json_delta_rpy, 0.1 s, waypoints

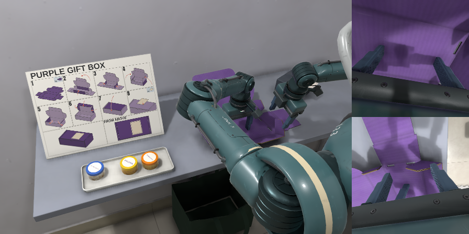R 465 -118 920, 27 1 -96, -96 -1 -27, 77. L 519 23 855, 1 0 -100, 0 100 0, 99. Base. Camera -182 501 1569, 74 -26 -62, -34 -94 -1

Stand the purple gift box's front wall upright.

{"right": {"position": {"x": 17.0, "y": -1.7, "z": -0.9}, "rotation": {"roll": 0.0, "pitch": -0.6, "yaw": 0.0}, "grip": 0.69}, "left": {"position": {"x": -0.9, "y": 0.0, "z": -17.1}, "rotation": {"roll": 0.4, "pitch": 0.6, "yaw": -0.2}, "grip": 0.91}, "base": {"forward": 0.2, "left": -0.4, "turn_left": 0.0}}
